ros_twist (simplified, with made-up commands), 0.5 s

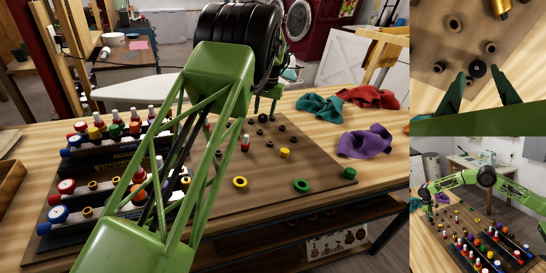R 1099 -105 909, 0 0 -100, 17 99 0, 54. Base. Camera 272 -137 1367, 76 27 -59, 33 -94 0

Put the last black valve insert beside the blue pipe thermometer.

twist: {linear: {x: -0.001, y: 0.000, z: -0.044}, angular: {x: -0.01, y: 0.00, z: -0.06}}
gripper: {position: 0.054}
cmd_vel: {linear: {x: 0.000, y: 0.000}, angular: {z: 0.000}}
